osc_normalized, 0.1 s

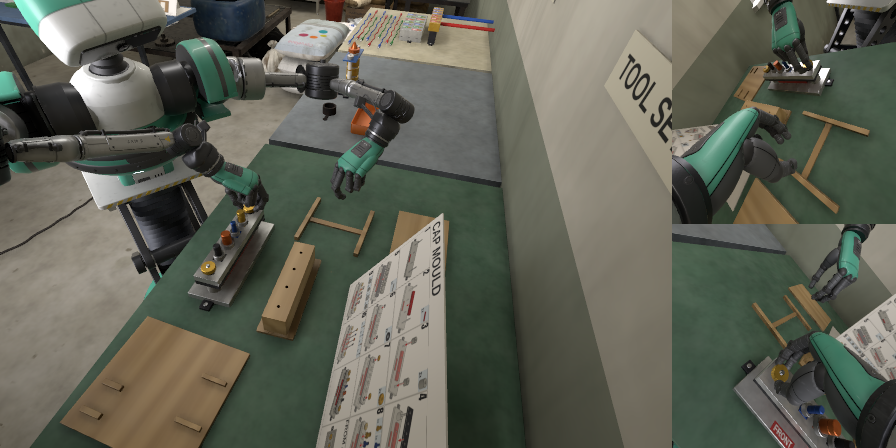R 305 157 93, 0 1 -100, 54 84 1, 21, tips 11 30 124, 25 64 125, 6 66 125, -10 43 56, -22 42 51. L 434 367 134, -1 -1 -100, 0 100 -1, 31, tips 15 -24 125, 24 -70 126, 7 -70 126, -10 -40 66, -21 -39 60. Base. Camera 968 -104 702, -56 46 -70, 60 80 4

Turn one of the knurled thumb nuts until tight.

[0.002, 0.000, -0.002, 0.006, -0.001, -0.083, 0.90, 0.000, 0.000, 0.000, 0.000, 0.000, 0.000, 0.000, 0.000, 0.000, 0.000, 0.000, 0.000, 0.000, 0.000, 0.000, 0.000, 0.000, 0.000, 0.000, 0.000, 0.000, 0.35, 0.000, 0.000, 0.000, 0.000, 0.000, 0.000, 0.000, 0.000, 0.000, 0.000, 0.000, 0.000, 0.000, 0.000, 0.000, 0.000, 0.000, 0.000]
